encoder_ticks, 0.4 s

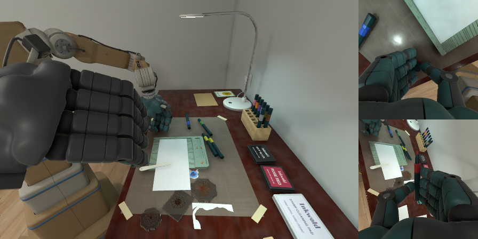R joints 76 -1 52 56 -85 -2, 686 195 319, 10 80 -59, 75 33 58, 10, tips 0 -21 179, 43 14 183, 14 14 183, -14 14 183, -43 14 183. L joints -6 69 122 61 -97 127, 335 482 30, -1 12 -99, 17 -98 -12, 10, tips 0 20 180, 43 -16 184, 14 -16 184, -14 -16 184, -43 -16 184. Torso joints 438. Camera 909 108 485, -63 58 -52, 69 73 -2
2916,2032,2636,2687,1081,2021,10,0,-21,179,43,14,183,14,14,183,-14,14,183,-43,14,183,1974,2831,3436,2745,945,3490,10,0,20,180,43,-16,184,14,-16,184,-14,-16,184,-43,-16,184,438

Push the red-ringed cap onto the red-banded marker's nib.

2916,2032,2636,2687,1081,2021,0,0,-3,172,43,5,180,14,5,180,-14,5,180,-43,4,179,1974,2831,3436,2745,945,3490,6,0,21,181,43,-9,184,14,-16,184,-14,-9,184,-43,-9,184,438
